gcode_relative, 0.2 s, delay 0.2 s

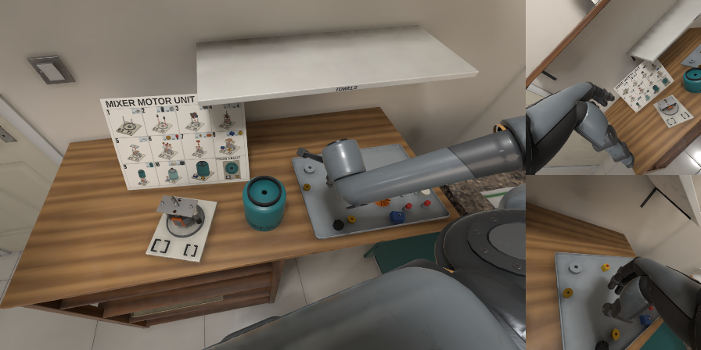R 429 -355 1033, 0 0 -100, 56 -83 0, 27, tips 17 25 123, 26 69 124, 6 69 124, -13 40 67. L 390 328 1487, 0 1 -100, -94 35 0, 96, tips 17 13 122, 29 -106 123, 6 -107 125, -18 -107 121. Base. Head -20 54. Camera 119 -25 1592, 56 -20 -80, -34 -94 0

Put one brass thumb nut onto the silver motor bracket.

T1 G91 G1 X-36.4 Y-10.4 Z-24.8 A-0.5 B0.1 C-0.4 S27.4
